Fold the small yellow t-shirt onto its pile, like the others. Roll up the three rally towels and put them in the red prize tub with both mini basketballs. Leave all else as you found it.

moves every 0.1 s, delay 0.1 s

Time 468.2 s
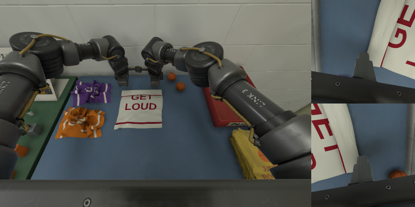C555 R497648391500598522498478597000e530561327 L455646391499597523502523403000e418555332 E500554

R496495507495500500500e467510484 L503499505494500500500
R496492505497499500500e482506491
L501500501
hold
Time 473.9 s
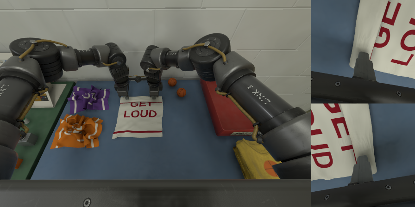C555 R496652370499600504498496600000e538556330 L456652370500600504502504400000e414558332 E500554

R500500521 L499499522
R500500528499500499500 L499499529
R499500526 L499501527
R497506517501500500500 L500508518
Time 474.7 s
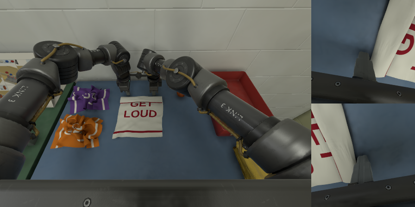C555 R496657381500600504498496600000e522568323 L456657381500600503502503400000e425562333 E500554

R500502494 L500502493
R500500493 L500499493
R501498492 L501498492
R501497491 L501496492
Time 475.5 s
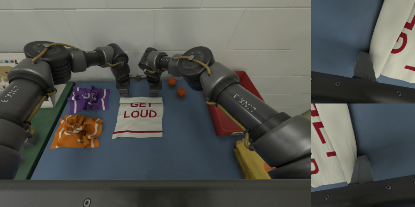C555 R496655375500600504498496600000e532561328 L456655375500600504502504400000e418560332 E500554

R501492487 L500491488
R500493486 L500494486
R500495487 L500496486
R500497491 L500498490
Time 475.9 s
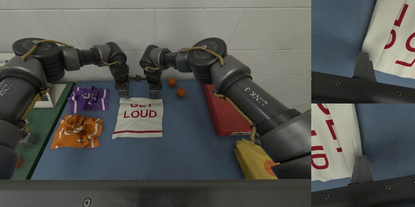C555 R496652370500600504498496600000e538557330 L456652370500600504502504400000e413558331 E500554

hold
R500500499
hold
hold
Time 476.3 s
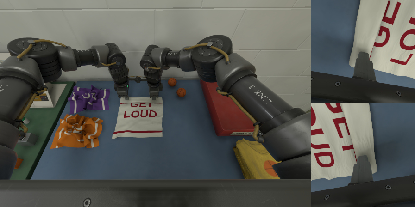C555 R496652369500600504498496600000e539557330 L456652369500600504502504400000e413558331 E500554

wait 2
L501500499
hold
R499500499
L500500500
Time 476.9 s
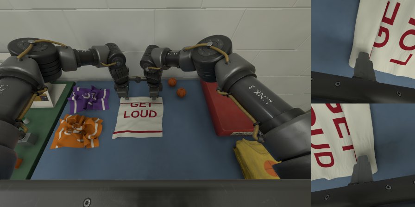C555 R496652368500600503498497600000e539557330 L456652369500600504502504400000e413558331 E500554

hold
hold
B496500500
B484500500
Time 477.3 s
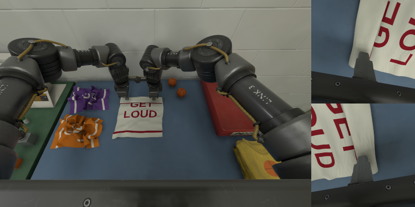C555 R496652368500600503498497600000e539557330 L456652368500600503502503400000e413558331 E500554

B468500500
B454500500
B447500500
B446500500
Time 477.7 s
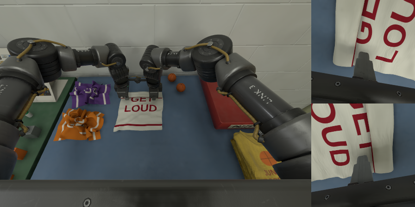C555 R496653366500600503498497600000e539556327 L456653367500600503502503400000e412558328 E500554

R501497496 B455500500
B469500500
B487500500
hold
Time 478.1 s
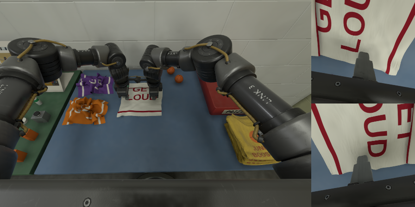C554 R496651369500600504498496600000e539557332 L456652369500600504502504400000e413558333 E500554

hold
hold
hold
hold
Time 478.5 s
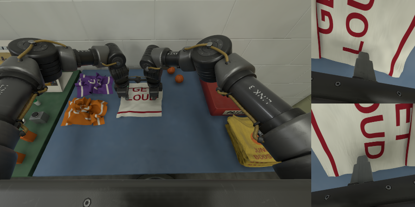C554 R496652369500600504498496600000e539557331 L456652369500600504502504400000e413558332 E500554

hold
hold
R503502491499500500511 L496501490499500500511
R507502481499500500522 L492502479499500500522
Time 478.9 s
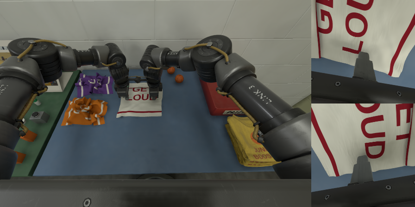C555 R496652367500600503498497600001e540557330 L456652367500600503502503400000e412558331 E500554

R509502476 L489503473
R509502476499500500517 L489503473499500500526
R508504477 L489504474
R509504477498500500511 L490504474498500500511
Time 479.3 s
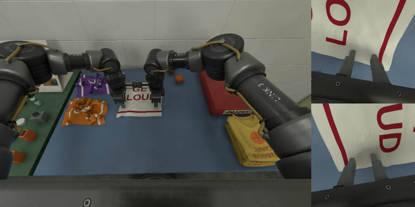C555 R499653358500600502498498600033e548557332 L451654357500600502502502400033e403559329 E500554

R509504476 L490504474
R508503478498500500500 L491502476
R505502485 L493502484499500500500
hold
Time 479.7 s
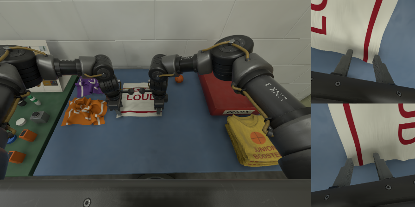C554 R502655350500600500498500600044e554558333 L448655348500600501502501400044e397561327 E500554

hold
L500500500
hold
R500503499 L500502499
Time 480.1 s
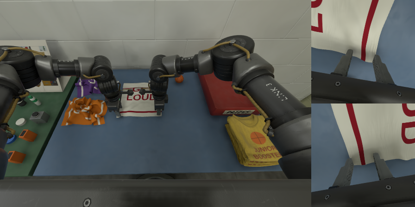C555 R502655350500600500498500600044e554558333 L447655348500600500502500400044e397561326 E500554

R500508499 L500508499
R500511499 L500511499
R500509499 L500509499
R500505499
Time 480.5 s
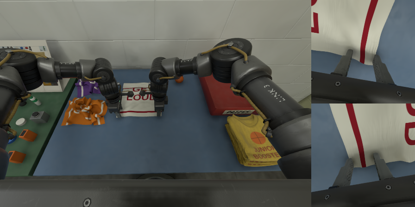C555 R502658350500600500498500600044e554560332 L447658348500600500502500400044e397563326 E500554

hold
L500502500
R501502500500500500493 L500502501500500500493
hold
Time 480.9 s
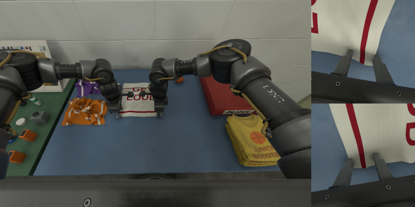C554 R502658350500600500498500600041e554561333 L447658348500600500502500400044e397563326 E500554

hold
hold
R500502500500500500494 L500502500500500500494
hold
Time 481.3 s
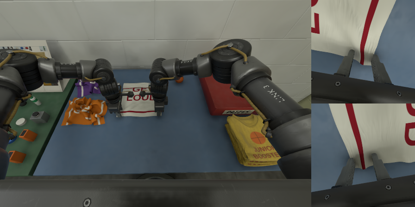C554 R502658350500600500498500600031e554561333 L447658348500600500502500400032e397563326 E500554

hold
hold
R500502500500500500494 L500502500500500500493
hold
hold
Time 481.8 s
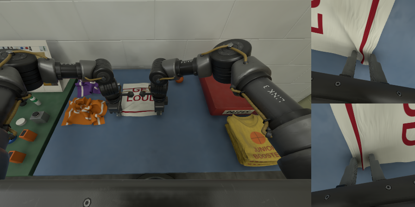C554 R502658350500600500498499600025e554561333 L448658348500600501502501400025e397563326 E500554

hold
R500502501499500500493 L500502500499500500493
hold
hold
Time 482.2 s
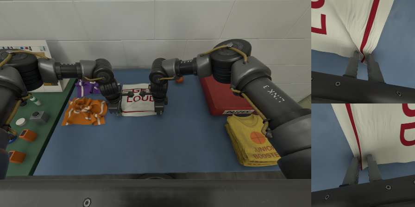C554 R502658350500600500498500600018e553561333 L448658348500600500502500400019e398563327 E500554

R501502500
R501502500500500500494 L500502500500500500494
hold
hold
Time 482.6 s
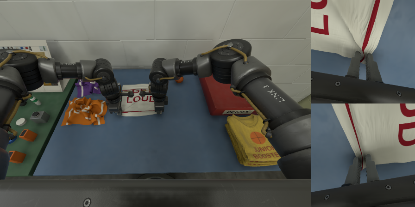C554 R502658350500600500498500600013e554561333 L448658348500600500502500400014e397563326 E500554

R500502500500500499495 L499502500500500500495
hold
R500502500500500500500
hold
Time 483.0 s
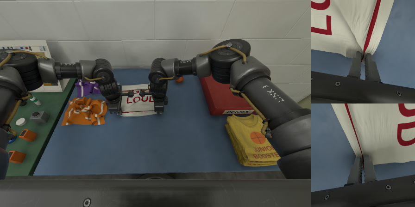C554 R502658350500600500498500600007e553561333 L448658348500600500502500400010e397563326 E500554

R501502500500500500495 L499502500500500500495
L499502500500500500495
hold
hold
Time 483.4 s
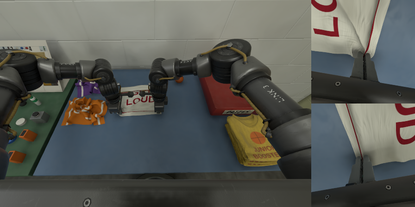C554 R502658350500600500498500600003e553561333 L448658348500600501502501400003e397563326 E500554

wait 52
R501491501 L499490501
R500479502e502482501 L499478502
R500469503501500500500e503475503 L499469504501500501500e497474500
R500467502502500500500e504474501 L499467503
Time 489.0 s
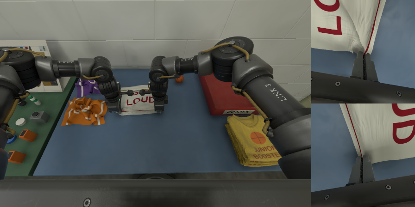C555 R502653350500600500498500600003e554555333 L447653348500600500502500400003e396558326 E500554

R500466504502500500500 L499466505502500500500
R500464507502500500500 L499464509502500500500e498466499
R499463511502500500500e500471498 L498463512502500500500e504458500
R499462514503500500500e497464497 L498461515503500501500e504458498
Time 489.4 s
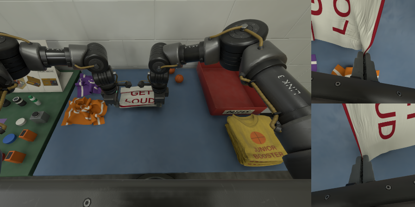C555 R502638352500600504498496600003e556544333 L447638351500600503502503400003e396544326 E500554

R499460517503500500500e496463495 L499460516503500500500e503463497
R499460518503500500500e497468495 L499460517503500500500e505463495
R499460519503500500500 L498460519504500500500e505465494
R500460521504500500500 L498460520504500501500
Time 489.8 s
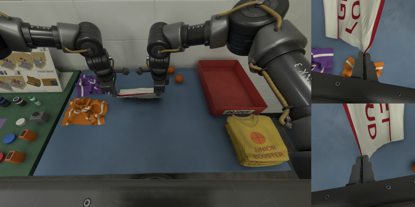C554 R502623359500600507498492600003e554531331 L447623358500600508503508400003e398529324 E500554

R500460521504500500500e495472492 L498460520504500501500
R499459521505500500500e492467490 L498459521504500500500
R499459522505500500500e490468489 L498459522505500500500e506472492
R499459523505500500500 L497458523505500500500e510468491
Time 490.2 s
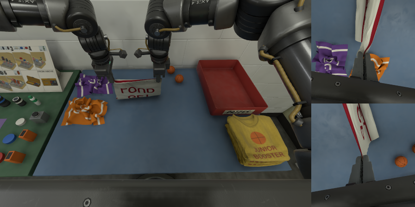C555 R501607367499599513498487599003e552519327 L446607366500599513503513401003e399519321 E500554

R499460523505500500500 L498460523505500501500e511472492
R500460524506500500500 L499460524505500501500e510477493
R500463522506500500500 L499463521506500501500e509481494
R500465519506500500500 L498465519506500500500
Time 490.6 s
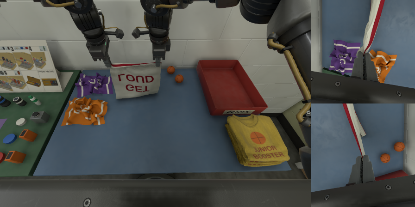C555 R501591377499598520497480598003e548511323 L445591375499598520502520402003e403509319 E500554

R499468516506500500500 L498468516505500500500
R499470514505500499500 L499471515505500500500
R500474513505500499500 L500473513505500501500
R501474513505501500500 L499475512505500501500
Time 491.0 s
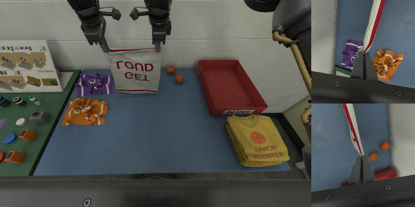C554 R500578383499596527497473596003e544506320 L445578382500596527502527404003e406504316 E500554

R501476511505500500500 L499476511506500501500
R501479508505500500500 L500479508505500500500
R500487505504500500500 L500486504503500500500
R500495502
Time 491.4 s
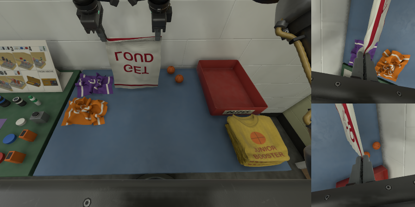C555 R500569387499594533497467594003e543503318 L445569386499594534502534406003e407500314 E500554

hold
L500501501
hold
hold
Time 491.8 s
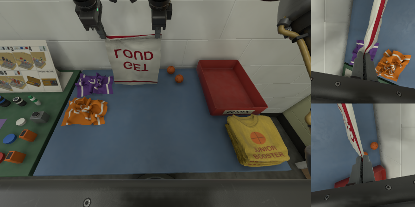C555 R500568387499594534498466594003e543503318 L445568386499594534502534406003e407500314 E500554

hold
hold
hold
hold
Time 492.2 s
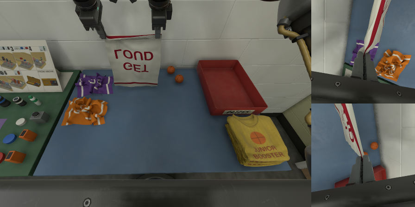C555 R500568387499594534498466594003e543503318 L445568386499594534502534406003e407500315 E500554

hold
hold
hold
hold
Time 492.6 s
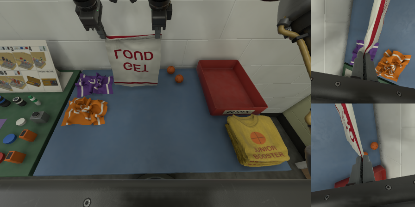C555 R500568387499594534498466594003e543503318 L445568386499594534502534406003e407500315 E500554

hold
hold
hold
hold
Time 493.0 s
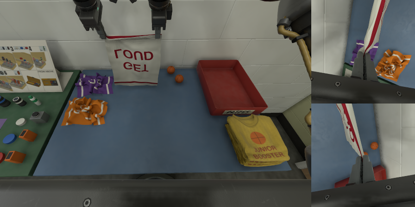C555 R500568387499594534498466594003e543503318 L445568386499594534502534406003e407500314 E500554

hold
hold
hold
hold
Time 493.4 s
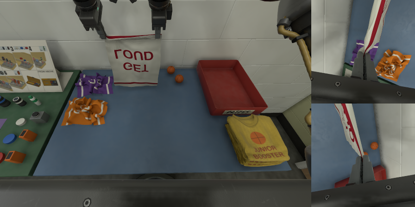C555 R500568387499594534498466594003e543503318 L445568386499594534502534406003e407500314 E500554

hold
hold
hold
hold
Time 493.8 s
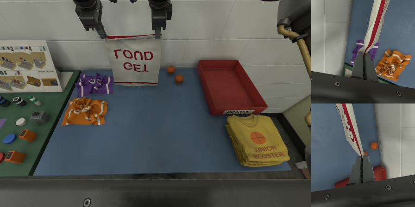C555 R500568387499594534498466594003e543503318 L445568386499594534502534406003e407500314 E500554

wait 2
R501505500499500500500 L500505500499500500500
R501511500498500500500 L500511500498500500500
R500515500496500500500 L500516500497500500500
R500516500496500499500 L499516500496500500500
